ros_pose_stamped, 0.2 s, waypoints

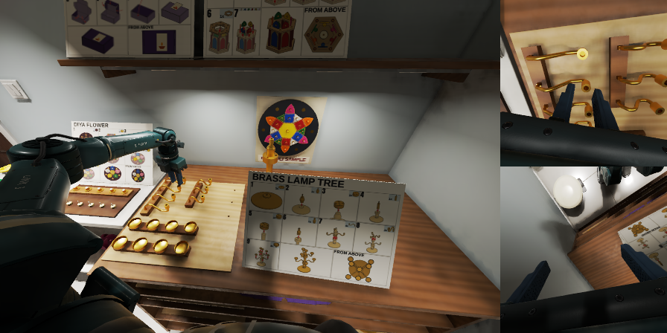R 349 -400 416, -1 0 -100, 0 100 0, 110. L 477 558 92, 0 5 -100, 2 -100 -5, 28. Base. Head 25 35. Camera 109 37 556, 74 35 -57, 42 -91 0
right_pose: {position: {x: 0.3490, y: -0.4004, z: 0.4163}, orientation: {x: 0.000, y: -1.000, z: 0.001, w: 0.007}}
right_gripper: {position: 0.1100}
left_pose: {position: {x: 0.4767, y: 0.5578, z: 0.0923}, orientation: {x: -1.000, y: -0.008, z: 0.002, w: 0.023}}
left_gripper: {position: 0.0280}
base: {forward: 0.0000, left: 0.0000, turn_left: 0.000}
head: {pan: 0.437, tilt: 0.612}

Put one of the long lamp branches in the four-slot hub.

right_pose: {position: {x: 0.3490, y: -0.4004, z: 0.4166}, orientation: {x: 0.000, y: -1.000, z: 0.000, w: 0.000}}
left_pose: {position: {x: 0.4762, y: 0.5565, z: 0.0783}, orientation: {x: -1.000, y: -0.003, z: 0.005, w: 0.023}}
base: {forward: 0.0000, left: 0.0001, turn_left: 0.000}
head: {pan: 0.434, tilt: 0.612}
